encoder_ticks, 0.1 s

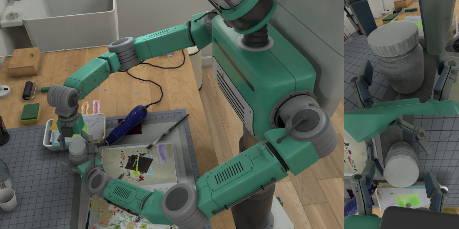R joints 71 24 110 77 70 98 163, 595 -176 857, 0 0 -100, 92 -40 0, 88. L joints 63 3 85 57 6 -16 60, 597 -180 805, 28 -94 -21, -96 -28 0, 105. Torso joints 294. Base. Camera 530 908 1851, -19 -74 -65, -95 29 -5
2855,2317,3302,2928,2843,3160,3899,88,2762,2081,3016,2692,2111,1861,2728,105,294,0,0,2048

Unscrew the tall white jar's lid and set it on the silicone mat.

2855,2317,3302,2928,2844,3161,3899,48,2763,2080,3015,2690,2112,1861,2730,65,294,0,0,2048
